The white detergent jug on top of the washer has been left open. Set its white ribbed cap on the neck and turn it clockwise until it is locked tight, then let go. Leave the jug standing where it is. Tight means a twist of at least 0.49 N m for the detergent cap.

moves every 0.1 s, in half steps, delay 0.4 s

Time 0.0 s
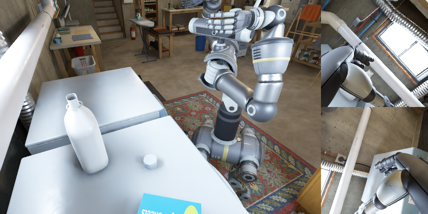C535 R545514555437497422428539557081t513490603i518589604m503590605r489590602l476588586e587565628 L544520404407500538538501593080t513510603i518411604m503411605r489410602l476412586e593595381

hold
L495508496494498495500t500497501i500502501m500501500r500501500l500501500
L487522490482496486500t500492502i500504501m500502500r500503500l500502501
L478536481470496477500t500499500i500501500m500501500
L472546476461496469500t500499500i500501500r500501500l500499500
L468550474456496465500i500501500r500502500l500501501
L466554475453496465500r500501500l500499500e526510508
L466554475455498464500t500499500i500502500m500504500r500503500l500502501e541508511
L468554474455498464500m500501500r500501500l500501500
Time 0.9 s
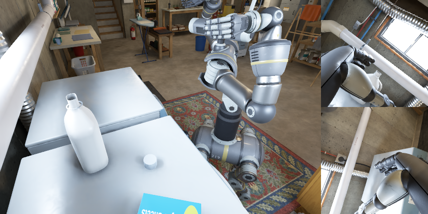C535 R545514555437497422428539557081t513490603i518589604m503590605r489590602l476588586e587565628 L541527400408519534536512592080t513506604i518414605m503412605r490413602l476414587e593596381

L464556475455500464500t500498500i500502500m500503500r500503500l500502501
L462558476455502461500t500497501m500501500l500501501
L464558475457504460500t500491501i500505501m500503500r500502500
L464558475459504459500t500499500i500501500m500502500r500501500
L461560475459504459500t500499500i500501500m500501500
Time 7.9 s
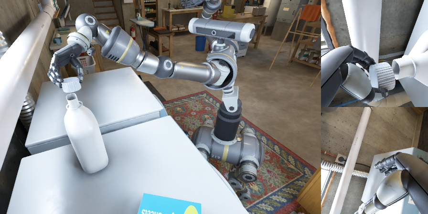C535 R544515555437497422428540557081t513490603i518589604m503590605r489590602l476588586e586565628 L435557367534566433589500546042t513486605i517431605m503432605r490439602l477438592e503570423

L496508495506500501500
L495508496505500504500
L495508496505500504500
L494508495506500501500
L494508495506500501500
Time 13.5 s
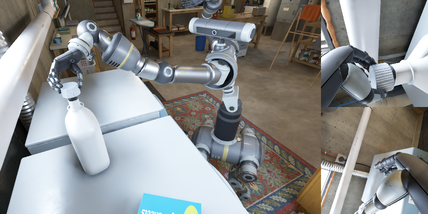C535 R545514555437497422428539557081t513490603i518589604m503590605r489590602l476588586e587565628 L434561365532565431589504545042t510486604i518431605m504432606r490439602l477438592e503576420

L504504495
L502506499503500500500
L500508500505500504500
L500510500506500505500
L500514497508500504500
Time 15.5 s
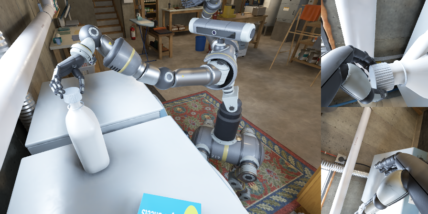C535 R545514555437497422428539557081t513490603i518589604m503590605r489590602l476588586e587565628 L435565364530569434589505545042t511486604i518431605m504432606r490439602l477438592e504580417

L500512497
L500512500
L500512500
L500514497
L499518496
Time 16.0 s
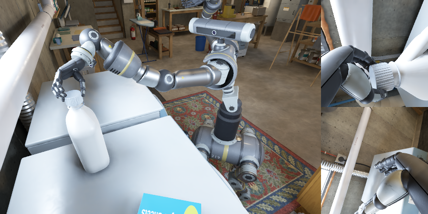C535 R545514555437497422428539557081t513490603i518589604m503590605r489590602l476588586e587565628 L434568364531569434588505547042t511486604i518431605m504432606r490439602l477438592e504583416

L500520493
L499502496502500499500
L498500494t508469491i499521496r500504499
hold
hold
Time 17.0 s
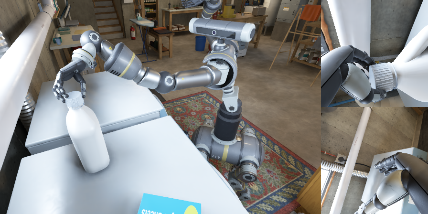C535 R545514555437497422428539557081t513490603i518589604m503590605r489590602l476588586e587565628 L434569365531569434589505546042t510486604i517431605m504432606r490443601l477438592e504584416

L498536494502506499500
L498542491503516498500
L500546490505526496500
L500546487505536494500
L500546487507542492500t510470491i502521497
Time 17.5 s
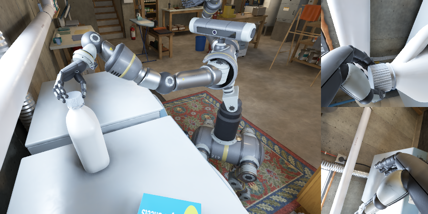C535 R545514556437496422428539557081t513490603i518589604m503590605r489590602l476588586e587565628 L434570365528568432589507544042t507485604i515431605m502431606r488440601l477438592e505586415

L501546484507548492500
L501546484508550491500
L498544484507550490500
L496544485506550488500
L496544485506550488500
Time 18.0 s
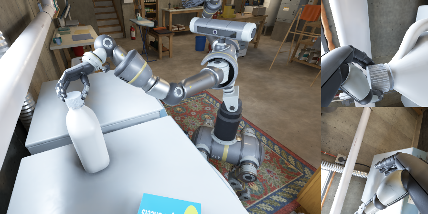C535 R545515556437496422428540557081t513490603i518589604m503590605r489590602l476588586e587565628 L435570366505567426599509515041t504484603i515430605m502430606r487439601l477438592e512593405

L495544484506550488500
L495544484506550488500e535490476
L494544485503550488500
L494544485502550489500
L491544484502550489500
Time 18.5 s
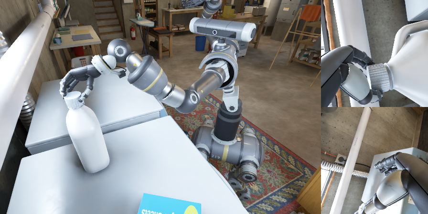C535 R545515556437496422428540557081t513490603i518589604m503590605r489590602l476588586e587565628 L435570365470566431594508467041t504484603i515430605m502430606r487439601l477438592e524595394

L491544484500552487500
L491544484500552487500
L488544484500548487500
L488544487498540487500
L489544488496532488500
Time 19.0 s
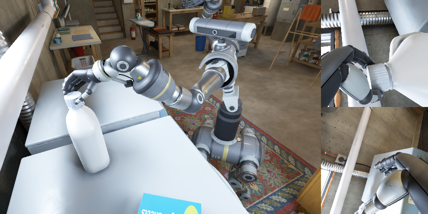C535 R546515556437496422428539557081t513490603i518589604m503590605r489590602l476588586e587565628 L436570364439566455565508424041t505484603i515430605m502429606r487439601l477438592e527592392

L488542491496520488500
L488542494
hold
hold
L491528494499496488500t508475494i501517498m501511498r501502500
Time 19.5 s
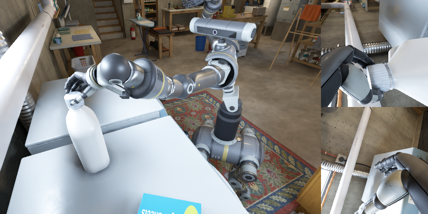C535 R546514556437496422428539557081t513490603i518589604m503590605r489590602l476588586e587565628 L435571364428565477536507407042t505484603i515430605m502430606r487440601l477438592e519578400

L493514498499492488500t503490499i501506500m501504500r501501500
L493502500t500501500i500499500m500499500r499500500
L496494501498496494500r500499500l500499500
L498490501498496497500i500499500m500499500r500498500l500498500
L498490501497494500500t499500500i500499500m500499500r500498500
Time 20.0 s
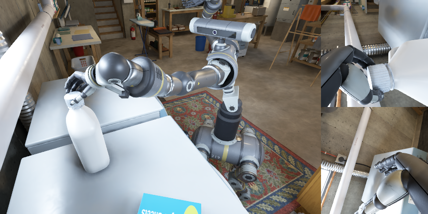C535 R545515555437497422428540557081t513490603i518589604m503590605r489590602l476588586e586565628 L435570364430567476538507408042t505486603i515431605m502431606r487440601l477438592e519579400

L498496501494486502500t499502500i499498500m500498500r499497500l500497500
L498504504490478503500t501507500i500494500m500494500r500492501l500493500
L496506505490466500500t505511500i501490500m501492499r501486501l500487499
L495504506496450498500t506510501i502491500r502487501l500488498
L494502509500438500500t505505501i502497500
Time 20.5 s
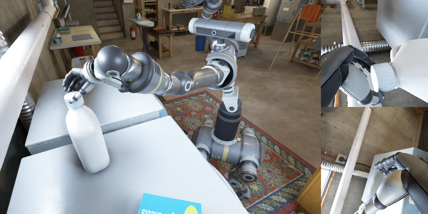C535 R545514555437497422428539557081t513490603i518589604m503590605r489590602l476588586e587564628 L435568364433568471543504410047t505488604i516428605m502428606r487439601l477436592e518577401

L492504509500430500500i501502500m501500500l500497499
L490504507500426500500t502500500i501503500m501502500r501499500
L489502506500426500500i500503500
L490502503500426500500i500502500m500502500
L490502503500424500500i500502500
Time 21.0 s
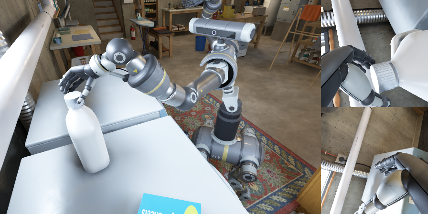C535 R545514555437497422428539557081t513490603i518589604m503590605r489590602l476588586e587564628 L435568365453566441578500438067t511499604i517418605m503420605r489423602l477422590e524591395

L491504502500428500500
L491502502500436500500l500501500
L493500500500446500500
L496500501499460498500l500501501
L497502500499476498500
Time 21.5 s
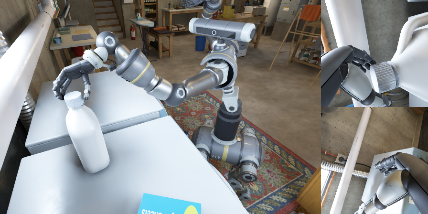C535 R545514555437497422428539557081t513490603i518589604m503590605r489590602l476588586e587564628 L434569365508566425599500511063t512499604i518423605m503423605r489423602l477421590e511590406

hold
Ll500499500
hold
hold
hold
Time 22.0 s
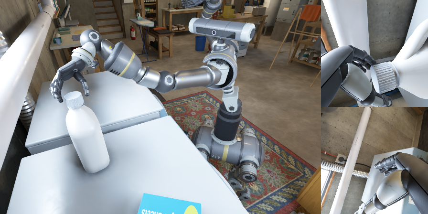C535 R545514555437497422428539557081t513490603i518589604m503590605r489590602l476588586e587565628 L434568365531566431591500542063t512499604i518423605m503423605r489423602l477422591e504583416

hold
hold
L500502500
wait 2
L500504500t500498500i500502500m500502500r500501500l500502501
L500506500t500494500i500505500m500505500r500505500l500505501
Li500505500m500505500l500505501
Lt500495500i500505500m500505500r500505500l500505500
Lt500495500i500505500m500505500r500505500l500505500
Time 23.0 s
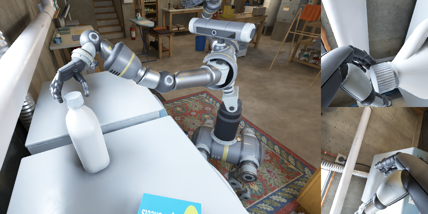C535 R545514555437497422428539557081t513490603i518589604m503590605r489590602l476588586e587565628 L434569365531566431591500541063t512499604i518423605m503423605r489423602l477422591e504583416

Lt500495500i500505500m500505500r500505500l500505500
Lt500495500i500502500m500505500r500505500l500505500
Lt500496500i500499500m500502500r500505500l500505500
Lt501489499i500506500m500502500l500502500
Lt502477496i500513499m500506499
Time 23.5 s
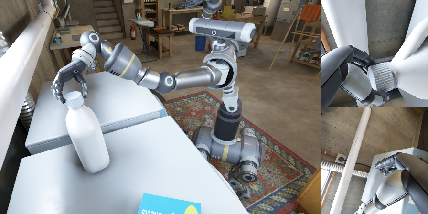C535 R545514555437497422428539557081t513490603i518589604m503590605r489590602l476588586e587565628 L434569365531566431591500541047t512490604i517431605m503431605r489431602l477431592e504584416

Lt503468491i500519497m500510498
hold
L498502501t503468490i499521496m500512497r500503500l500502500
L498504501
L499514498500502500500
L498526497500504500500
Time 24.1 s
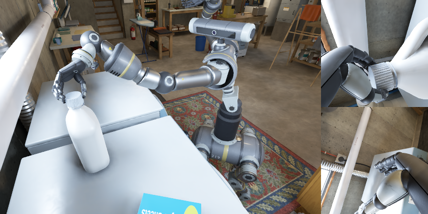C535 R545514555437497422428539557081t513490603i518589604m503590605r489590602l476588586e587565628 L434569365531566431591500541042t513486604i518431605m503431605r489436602l477435592e504584416

L498532497502510499500
L498538494503518498500
L500540493502526496500
L500542490504534495500
L500542490506544491500
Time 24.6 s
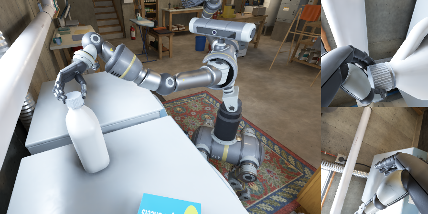C535 R545514555437496422428539557081t513490603i518589604m503590605r489590602l476588586e587565628 L434570365528565430592502539042t509486604i516431605m502431605r489438602l477437592e505587413

L499540488506552491500
L500540487506554491500e558510444
L499540488504554489500
L498540487504554489500
L498540487504554489500
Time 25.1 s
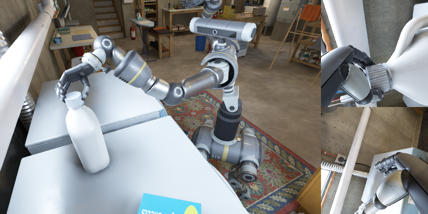C535 R545515556437496422428540557081t513490603i518589604m503590605r489590602l476588586e587565628 L435571366503564423600504507042t506485603i515430605m501430605r487437602l477437592e515594401

L498540487503554488500
L496540488502554489500
L495540486502554489500
L495538486500554487500
L492538486499554488500
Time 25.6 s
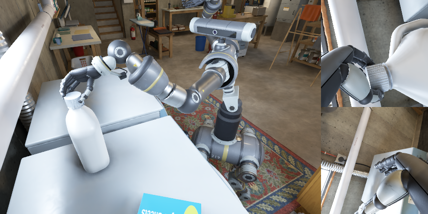C535 R545515556437496422428540557081t513490603i518589604m503590605r489590602l476588586e587565628 L435571365468563429592504462042t506485603i515430605m501430605r487437602l477437592e527594392

L492538486499554488500
L493538488497546490500
L490538490497534490500
L490538493497520490500
hold
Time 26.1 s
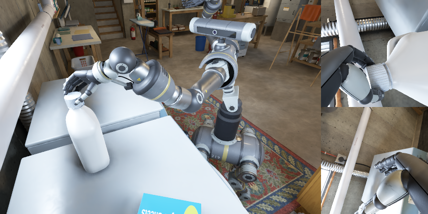C535 R545515556437496422428540557081t513490603i518589604m503590605r489590602l476588586e587565628 L435571364438563453562503422042t506485603i515430605m501430605r487437602l477437592e527592392

hold
L492524496497498490500t507476495i501515499m502509499r501501500
L494512499497496490500t502492499i501505500m501503500r501500500
L494504499t499500500i500499500m500499500r500499500
L497496500498498494500t500500499l500499500
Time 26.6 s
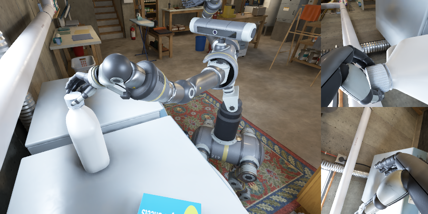C535 R546514556437496422428539557081t513490603i518589604m503590605r489590602l476588586e587565628 L435571364428563471539503408042t506485603i515431605m501430605r487437602l477437592e521586397

L498492501498496497500t500500499i500499500m500499500r500498500l500498500
L498490501499494498500i500499500m500499500r500498500
L498494501499486498500t499502500i500497500m500497500r500496500l500496500
L498498504499474498500t502507501i500493500m500494500r500491500l500491500
L496502505499458498500t504513501i501491500m501491500r501487500l500487499
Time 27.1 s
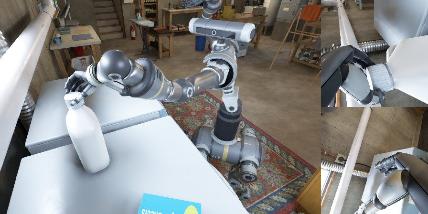C535 R545514555437497422428539557081t513490603i518589604m503590605r489590602l476588586e587565628 L435570364431566469541501409046t506488603i515429605m501429605r487437602l477436592e519584399

L494502505500442500500t505509501i502494500m502493500
L493502508500434500500t504504500i502498500m502497500r502495500
L492502509500430500500t503500500i501501500m501501500
L489502506500426500500i501502500m501502500
L489504506500426500500i500503500m500503500
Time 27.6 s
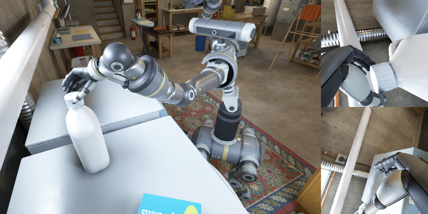C535 R545514555437497422428539557081t513490603i518589604m503590605r489590602l476588586e587564628 L435569364442566451564500423063t509497604i516421605m502421605r488425602l476424591e524590394

L490504503500426500500i500502500
L491502502500426500500m500501500
L491500502500432500500
L493502500500440500500
L494502499500454500500
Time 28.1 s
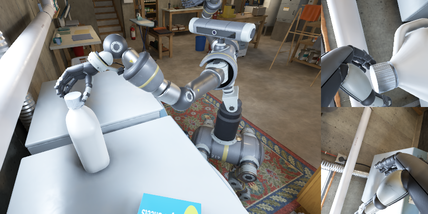C535 R545514555437497422428539557081t513490603i518589604m503590605r489590602l476588586e587564628 L435569365481566427597500475064t512499604i518422605m503422605r489423602l477422590e519592398

L496500498499470498500
L499502498499484498500
hold
hold
hold
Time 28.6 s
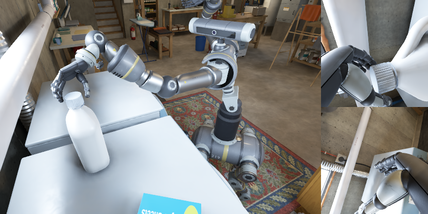C535 R545514555437497422428539557081t513490603i518589604m503590605r489590602l476588586e587565628 L434569365527566430593500536063t512499604i517423605m503423605r489423602l477422590e505584415

L498504501t500495500i500505500m500504500r500504500l500502501
L498506501t500493500i500506500m500505500r500505500l500503501
Li500506500m500505500r500505500l500503501
Lt500494500i500506500m500505500r500505500l500505501
Lt500495500i500505500m500505500r500505500l500506500
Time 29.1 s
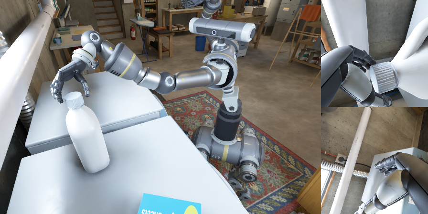C535 R545514555437497422428539557081t513490603i518589604m503590605r489590602l476588586e587565628 L434569365530566431592500540061t512498604i517424605m503423605r490424602l477422591e504584415

Lt500495500i500501500m500505500r500505500
Lt500500501m500505500r500505500l500504500
Lt501495500i500503500m500501500r500504500l500504500
Lt501482497i500510499m500504499r500503500
Lt502470493i500516498m500507498
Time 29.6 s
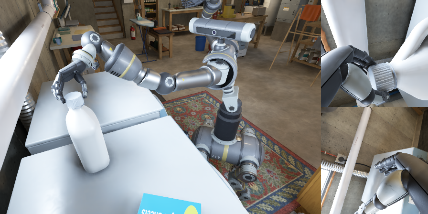C535 R545514555437497422428539557081t513490603i518589604m503590605r489590602l476588586e587565628 L434569365530566431592500540047t512490604i517430605m503431605r490432602l477430592e504584415

Lt503468491i500518497m500509498
Lt503468491i499520497m500512498r500501500l500501500
Lm500512497r500502500l500503500
L500502500
L499512498500502500500t503468490
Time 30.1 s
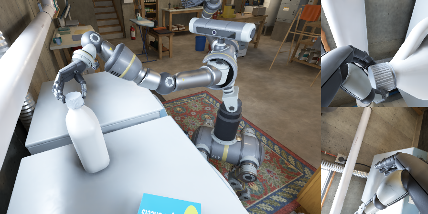C535 R545514555437497422428539557081t513490603i518589604m503590605r489590602l476588586e587565628 L434569365530566431592500540043t513487604i518431605m503431605r490436602l477434592e504584415

L500524497500504500500
L501530494500510500500
L500536493502516499500i501521496m502513497r500502500e525530464
L500538490504526495500i501520497m502512498r501501500e533528455
L502540489505534494500
L500544487504540492500
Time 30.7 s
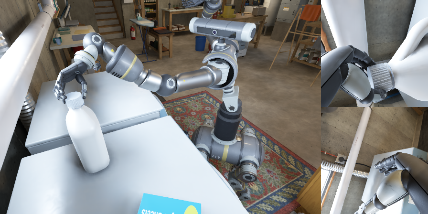C535 R545514555437496422428539557081t513490603i518589604m503590605r489590602l476588586e587565628 L434570366526565429593502536043t509486604i516430605m502431605r489437602l477437592e506588413

L499546486504546492500
L501548484506548491500
L498550484504546489500
L497552482504546489500
L494552482505548486500
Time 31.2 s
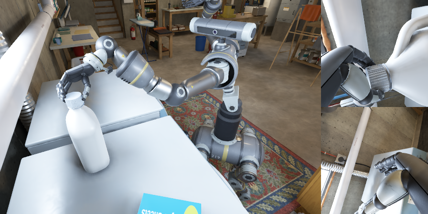C535 R545515556437496422428540557081t513490603i518589604m503590605r489590602l476588586e587565628 L435571366503564423600504507043t506485603i515430605m501430605r487436602l477437592e514592403

L493552480504548485500
L491552482505546486500
L491552482503544488500
L491550484502544486500
L489550486501542484500
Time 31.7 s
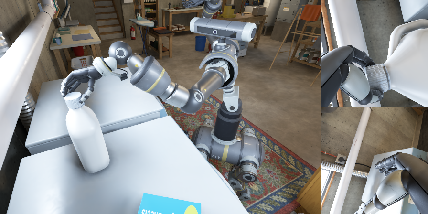C535 R546515556437496422428540556081t513490603i518589604m503590605r489590602l476588586e587565628 L436572365465562430591504458043t504484603i515429605m501429605r486435602l477437592e530593390

L488550487499540486500
L489550488499536486500
L489550488498536487500
L489550488496534485500
L487550490496530485500
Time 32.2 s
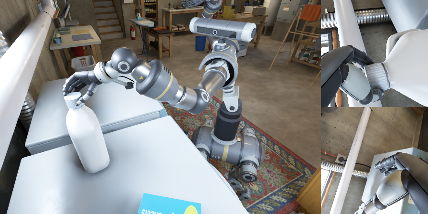C535 R546515556437496422428539557081t513490603i518589604m503590605r489590602l476588586e587565628 L436572364441562449568505427042t508482603i514427605m501428606r486435602l477437592e532592389

L488550491496524485500
L490550493496516485500
L488548494496512485500
L487550492495512486500
L490550493496514488500
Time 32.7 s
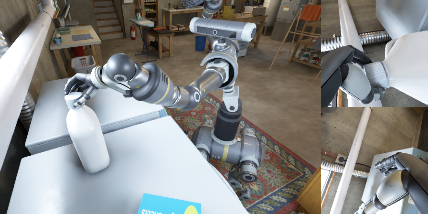C535 R546514556437496422428539557081t513490603i518589604m503590605r489590602l476588586e587565628 L436572363430562464549504413041t510481603i514427605m500428606r486436601l477437592e526590393

L490548493498514487500
hold
L490548493495506486500
hold
hold
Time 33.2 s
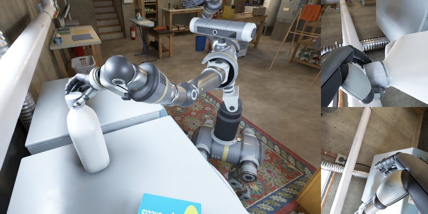C535 R546514556437496422428539557081t513490603i518589604m503590605r489590602l476588586e587565628 L435572363428562470541504409041t511481603i514427605m500428606r486437601l477437592e522587396

L493532500496496488500t503480495i503519498m502511498r501501501
L495516506496490488500t501493499i501506500m501504500r501500500
L495506506497490490500t500499500i500499500m500499500r500499500
L496496505497494492500t500499499l500499500
L498492504498496494500t500499499i500498500m500498500r500498500l500498500
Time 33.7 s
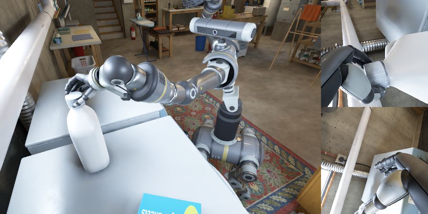C535 R546514556437496422428539557081t513490603i518589604m503590605r489590602l476588586e587565628 L435572364428562470542504409041t511482603i514427605m500428606r486437601l477437592e522586396

L501490504499496498500t500499500r500498500
L510484510t500501500i499497500m500497500r499496500l500496500
L523476518499500498500t500508500i501493500m501494499r500491501l500492500
L539464528t501517501i502493501m502491500r502487501l501488499
L552456539t501519501i503492500m502490499r503486500l499488498
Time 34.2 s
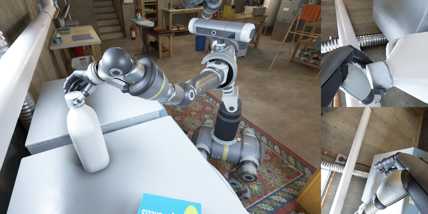C535 R545514555437497422428539557081t513490603i518589604m503590605r489590602l476588586e587564628 L435570365434565463550501413046t511485603i514425605m500427606r486436601l477436592e522587396

L562458546t501514501i503494499m502490500r503487500l501490497e541504471
L566464548t501511499i502495498m501493499r502489500l500490495
L561472544i501497499m501496500r501494500l500492496
L549480538r501495500
L539486531
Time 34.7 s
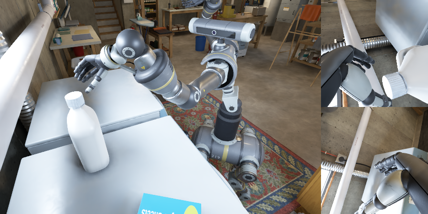C535 R545514555437497422428539557081t513490603i518589604m503590605r489590602l476588586e587564628 L448559373435565462550500414077t512505604i516414605m502415606r488418602l476420590e529588391

L530488523
L516494511
hold
hold
hold
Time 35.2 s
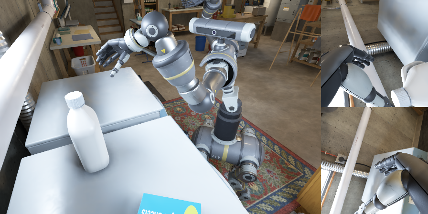C535 R545514555437497422428539557081t513490603i518589604m503590605r489590602l476588586e587564628 L461553383435565462550500413080t513511603i517411604m503410605r490409602l476413586e539588386

hold
hold
hold
hold
L498502501
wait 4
